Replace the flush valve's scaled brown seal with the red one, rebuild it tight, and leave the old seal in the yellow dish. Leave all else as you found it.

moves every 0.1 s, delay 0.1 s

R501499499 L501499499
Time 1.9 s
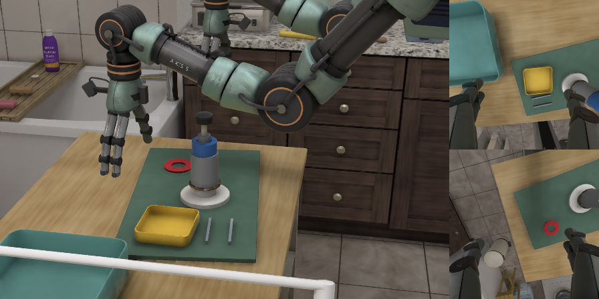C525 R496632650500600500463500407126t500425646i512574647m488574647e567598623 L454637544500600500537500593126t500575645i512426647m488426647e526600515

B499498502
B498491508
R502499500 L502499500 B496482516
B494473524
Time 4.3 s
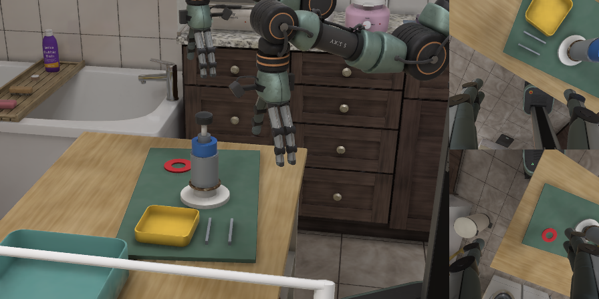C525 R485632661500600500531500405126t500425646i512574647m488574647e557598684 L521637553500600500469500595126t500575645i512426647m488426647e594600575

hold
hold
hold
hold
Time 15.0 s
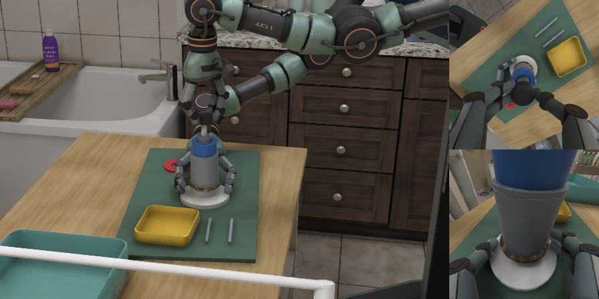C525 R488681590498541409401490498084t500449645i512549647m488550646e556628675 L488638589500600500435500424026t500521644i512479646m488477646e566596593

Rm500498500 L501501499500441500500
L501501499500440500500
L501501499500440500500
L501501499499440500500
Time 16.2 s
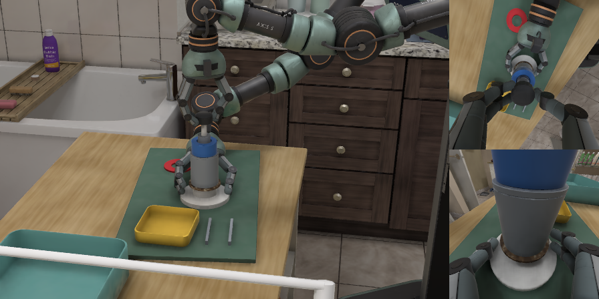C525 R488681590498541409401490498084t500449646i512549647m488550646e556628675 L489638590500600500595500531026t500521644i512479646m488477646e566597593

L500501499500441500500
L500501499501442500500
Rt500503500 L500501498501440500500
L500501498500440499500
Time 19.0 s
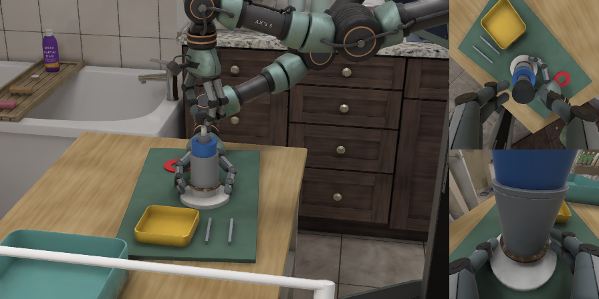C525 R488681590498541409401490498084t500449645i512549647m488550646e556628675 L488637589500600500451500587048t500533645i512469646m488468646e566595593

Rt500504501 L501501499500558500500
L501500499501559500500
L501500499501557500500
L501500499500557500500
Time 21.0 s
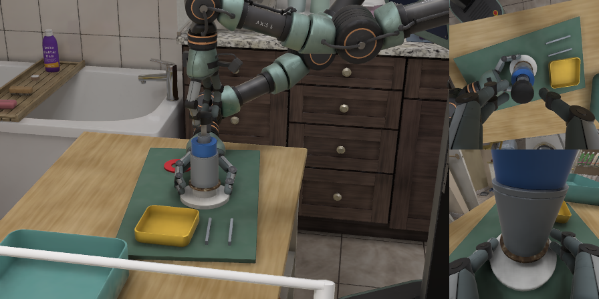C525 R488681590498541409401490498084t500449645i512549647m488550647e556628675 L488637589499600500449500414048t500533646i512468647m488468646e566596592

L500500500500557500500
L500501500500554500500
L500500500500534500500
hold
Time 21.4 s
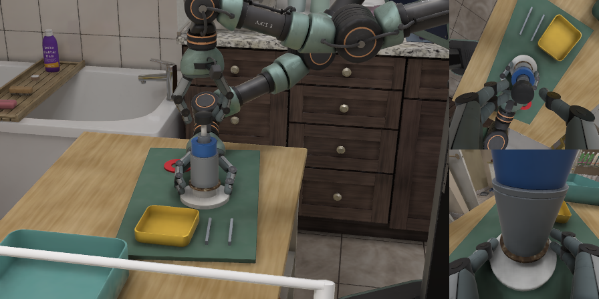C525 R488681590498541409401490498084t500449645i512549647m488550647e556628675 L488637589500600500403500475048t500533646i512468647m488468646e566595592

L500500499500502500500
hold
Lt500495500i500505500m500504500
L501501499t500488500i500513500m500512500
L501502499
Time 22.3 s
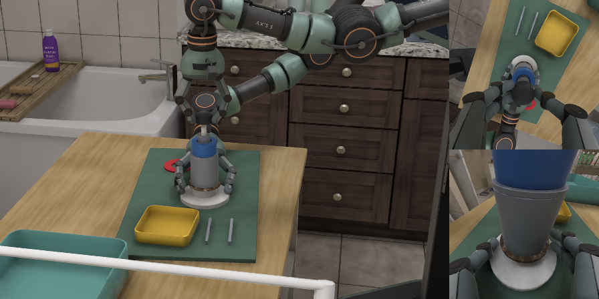C525 R488681590498541409401490498084t500449646i512549647m488550647e556628675 L488638589499600500402500479030t500523645i512477646m488476647e566595592

L500503499500469500500t500472487i500522492m500522492
L501502499500452499500t500473487
L501502499500444500500t500474488
L501502499500443500500i500521492
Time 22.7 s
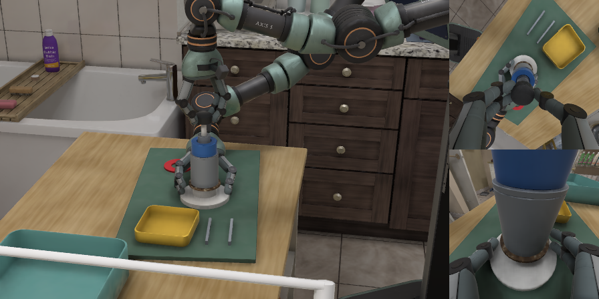C525 R488681590498541409401490498084t500449646i512549647m488550646e556628675 L488638589500600500419500441026t500521645i512478646m488477646e566595592

L501502499500442500500
Rt500504500 L501502499500441500500
L501502499500441500500
L501502499500440500500
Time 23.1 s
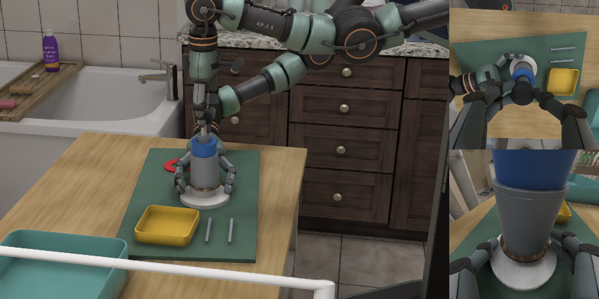C525 R488681590498541409401490498084t500449646i512549647m488550646e556628675 L488638589500600500489500401026t500521645i512478646m488477646e566596593

L500502499500441500500
L500502499500442500500
Rm500493501 L500502499500442500500
L500502499500441500500
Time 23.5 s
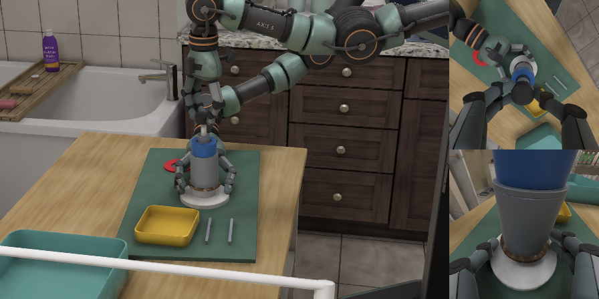C525 R488681590498541409401490498084t500449645i512549647m488551646e556628675 L489638589500600500567500426026t500521645i512478646m488477646e566596593

L500502499500440500500
L500502499500441500500
L500502499500442499500
Rt500503501m500493500 L500502499500441499500
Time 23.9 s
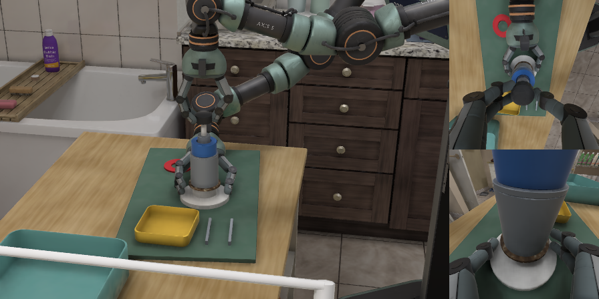C525 R488681590498541409401490498084t500449645i512549647m488550647e556628675 L489638590500600500600500500026t500521645i512478646m488477646e566597593

L500502498500442500500
Rm500493500 L500502498500442500500
L500502498500441500500
Rt500504500 L500502498500442500500
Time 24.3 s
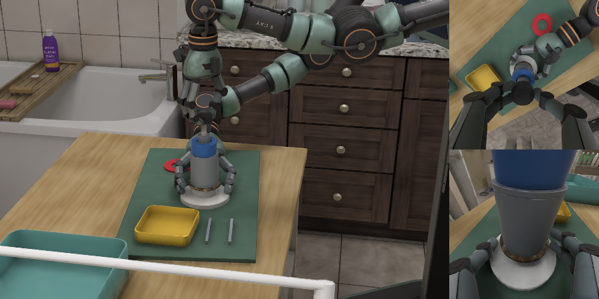C525 R488680590498541409401490498084t500448646i512549647m488550647e556628675 L489638590500600500566500575026t500521645i512478646m488478646e566596593

L500502498500442500500
L500502498501442500500
L500502498501442500500
L501502498500442500500
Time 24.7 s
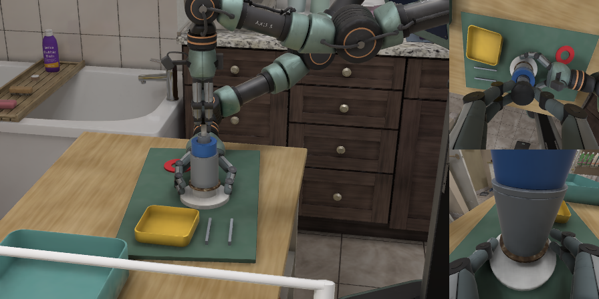C525 R488681590498541409401490498084t500448645i512549647m488550647e556628675 L488638590500600500488500599026t500521645i512478646m488478646e566596593

L501502498500441499500
L501502498500441499500
Rt500505501 L501502498500441500500
L501502498500446500500
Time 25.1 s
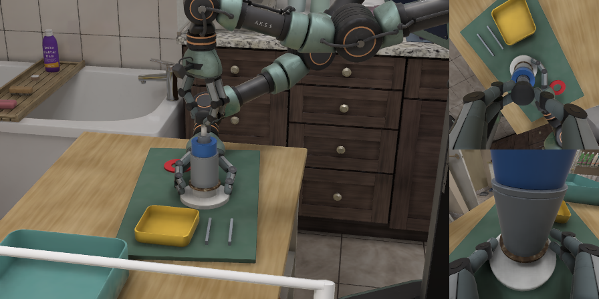C525 R488681590498541409401489498084t500448645i512549647m488550647e556628675 L488638589500600500418500557026t500521645i512479646m488478646e566595593

Rm500494500 L501502499501465500500
hold
hold
Lt500475489i500520493
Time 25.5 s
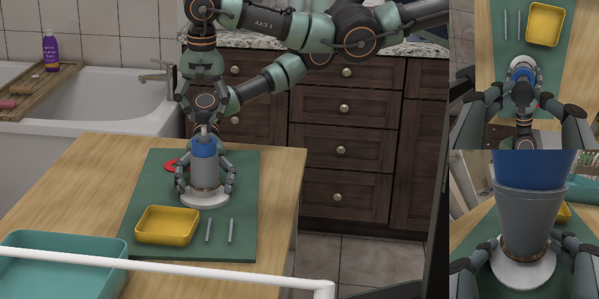C525 R488681590498541409401490498084t500449646i512549647m488550647e556628675 L488638589500600500400500509026t500521645i512479646m488478646e566595592

Lt500480492i500515495m500516494
Rt500505500 L501501499t500493498i500505499m500506499
L501500499t500501500i500499500m500499500
Lt500502500i500498500m500498500
L500499500t500502500i500497500m500497500
Rm500493500 Lt500503500i500496500m500496500
L500498500500501500500t500509500i500491500m500492500
L500498499500506500500t500508500m500494500
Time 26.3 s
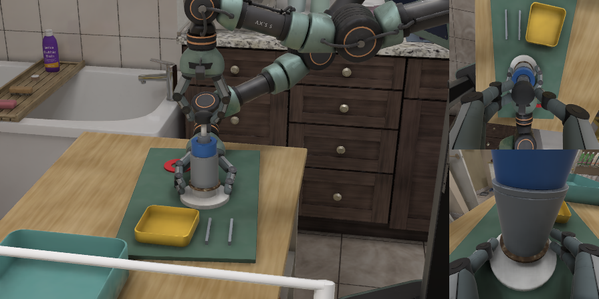C525 R488681590498541409401490498084t500449645i512549647m488550647e556628675 L488637589500600500400500509034t500525645i512475646m488474646e566595592

L500497499500515500500i500495500
L500498499500533500500
L501498500500548500500
L501498500500555500500
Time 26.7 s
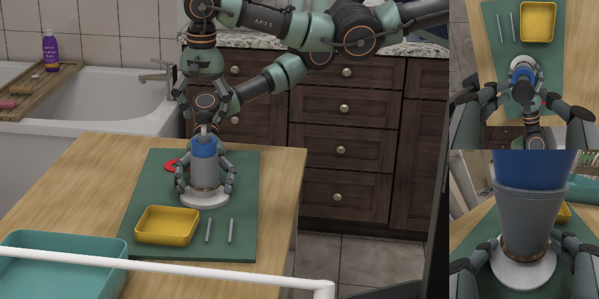C525 R488681590498541409401490498084t500449645i512549647m488550646e556628675 L488636589500600500406500533048t500533645i512468646m488469646e566594592

L501499500500557500500
L501500500500559500500
Rt500505501 L501501500500558500500
L501500500500557500500
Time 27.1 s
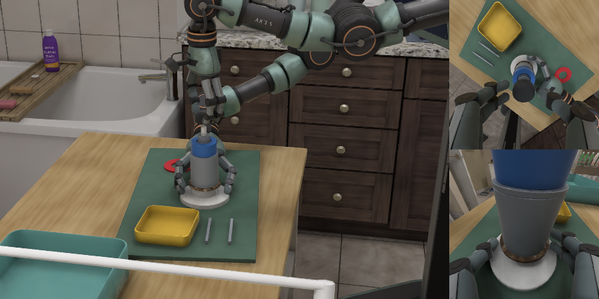C525 R488681590498541409401490498084t500449645i512549647m488550646e556628675 L488636589500600500460500592048t500533645i512468646m488469646e566595593

L501500499500558500500
L501500499501557500500
L501500499501558500500
L501500498500559500500
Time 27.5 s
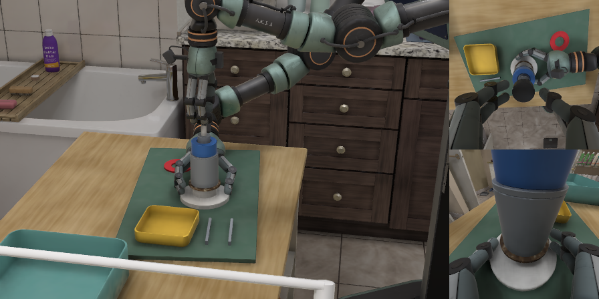C525 R488681590498541409401490498084t500449646i512549647m488550646e556628675 L488636590500600500540500591048t500533645i512468646m488469646e566595593

L501501498500557500500
Rm500492501 L501501499500558500500
L501500499500558500500
L501500498500558500500
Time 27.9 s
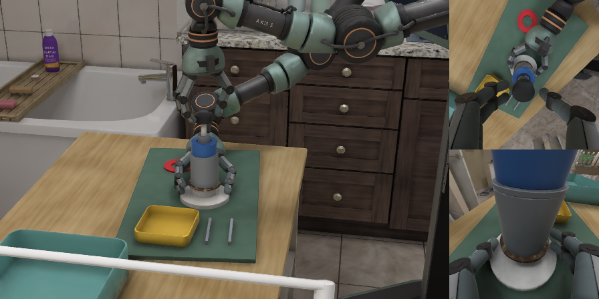C525 R488681590498541409401490498084t500449646i512549647m488550646e556628675 L489636589500600500595500531048t500533645i512468646m488469646e566596593

Rm500492500 L500500498500558500500
L500500498500558500500
L500500498500558500500
L500500498500557500500
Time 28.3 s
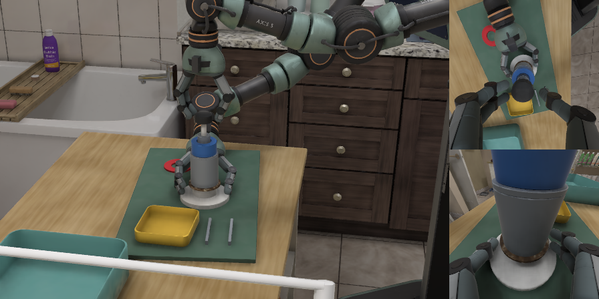C525 R488681590498541409401490498084t500449646i512549647m488550647e556628675 L489636589500600500586500449048t500533645i512468646m488469646e566596593

L499500499500558500500
L499500499500557500500
L499500499500557500500
L499500499500558500500
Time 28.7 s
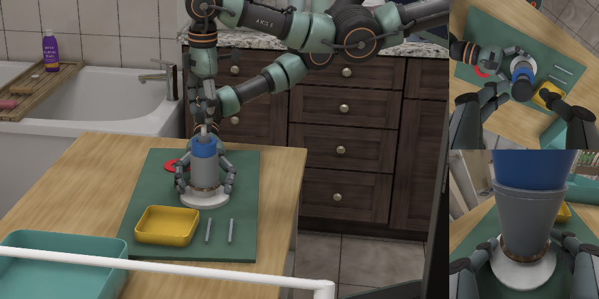C525 R488681590498541409401490498084t500449646i512549647m488550647e556628675 L488636589500600500521500402048t500533645i512468646m488469646e566595593

L499500499500558500500
Rt500505500 L500500500500559500500
L500500500500558500500
L500500500500559500500
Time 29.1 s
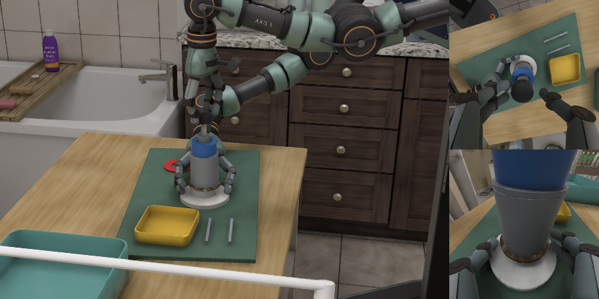C525 R488681590498541409401490498084t500449646i512549647m488550647e556628675 L488636589500600500442500419048t500533645i512468646m488469646e566595592

L500500500500554500500
L500500500500535500500
hold
L500500499500502500500
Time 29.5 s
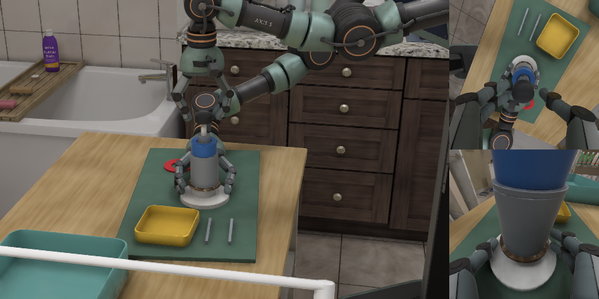C525 R488681590498541409401490498084t500449645i512549647m488550647e556628675 L488636589500600500403500477048t500533645i512468646m488469646e566594592

hold
hold
Lt500496500i500504500m500504500
L500501500t500489500i500512500m500511500
Lt500488500m500511500
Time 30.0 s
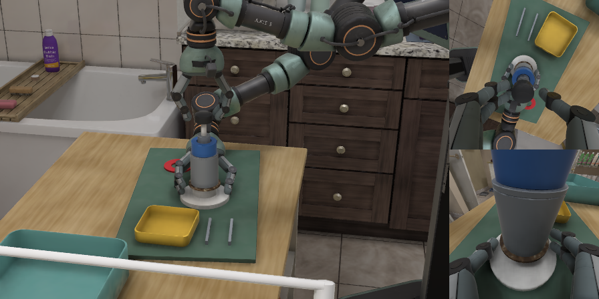C525 R488681590498541409401490498084t500449645i512549647m488550647e556628675 L488636589500600500402500479045t500532645i512470646m488470646e565594592

L501501499500499500500t500497500i500502500m500502500
Rt500505501 L501502499500494500500t500489496i500508497m500509497
L500503499500487500500t500478490i500517493m500518493
L500502499500469500500t500470486i500523491m500524491
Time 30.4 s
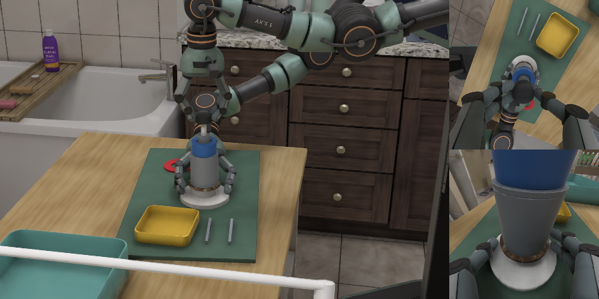C525 R488681590498541409401490498084t500449645i512549647m488550647e556628675 L488637589500600500404500473029t500523645i512478646m488476646e566595593

L501501498500452500500t500472487
L501501498500444500500t500472486i500522492m500525491
L501501499500443500500
L501501499500442500500t500472487
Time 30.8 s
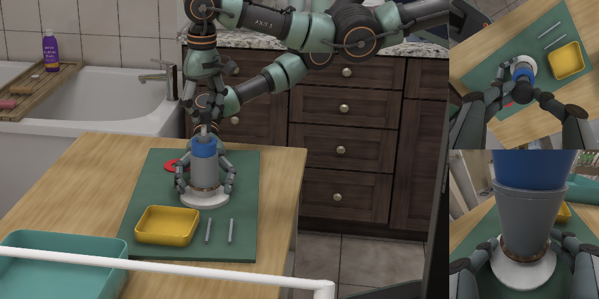C525 R488681590498541409401490498084t500449646i512549647m488550647e556628675 L488637589500600500441500419026t500521644i512479645m488477645e566595592

L501501499500441500500
L501501499500441500500
L501501499499441500500
L501501499499442500500
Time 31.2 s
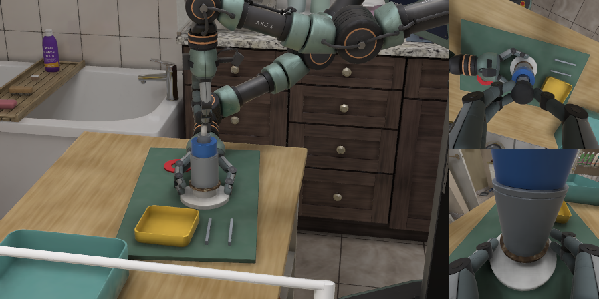C525 R488681590498541409401490498084t500449646i512549647m488550647e556628675 L489637589500600500522500402026t500521644i512479645m488477645e566596592

L501501499500443500500
L501501499500443500500
L501501499500442500500
L500500499500442499500
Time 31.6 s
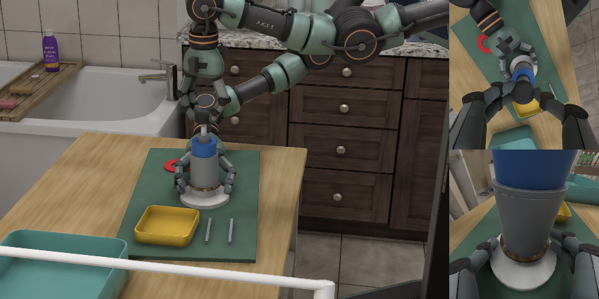C525 R488681590498541409401490498084t500449646i512549647m488550647e556628675 L489637589500600500587500450026t500521644i512479645m488477645e566596593

L500500499500441499500
L500501499500442500500
Rt500505500 L501501499500442500500
L500501499500442500500
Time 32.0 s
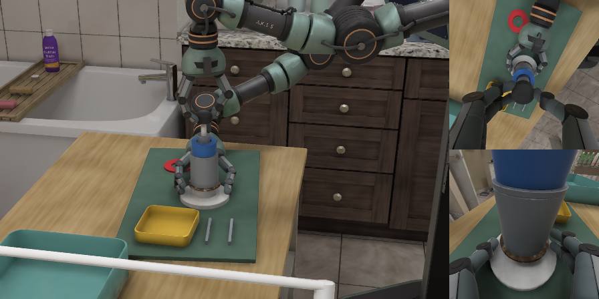C525 R488681590498541409401490498084t500449646i512549647m488550647e556628675 L489637589500600500595500532026t500522644i512479645m488477645e566596593

L500501499500442499500
L500501499500443499500
L500501499500441500500
L500501499500441500500
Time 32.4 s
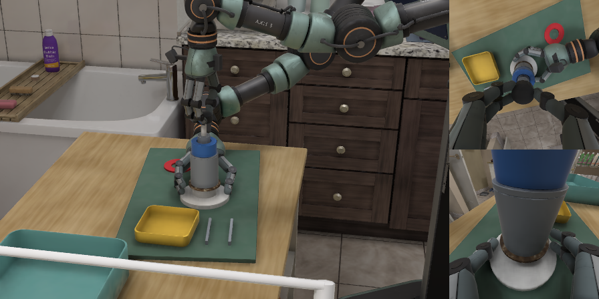C525 R488681590498541409401490498084t500449645i512549647m488550647e556628675 L488637590500600500539500592026t500522644i512479645m488477645e566595593

L500501499501442500500
L500501499501442500500
L500500499500441500500
Rm500491500 L500499499500442500500
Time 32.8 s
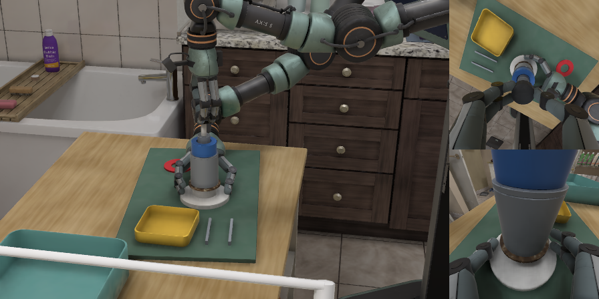C525 R488681590498541409401490498084t500449645i512549647m488550647e556628675 L488637589500600500457500590026t500522644i512479645m488477645e566595593

L500498499500443500500
L500496498501442500500
L500495498500446500500
Rm500492500 L500495499500465501500
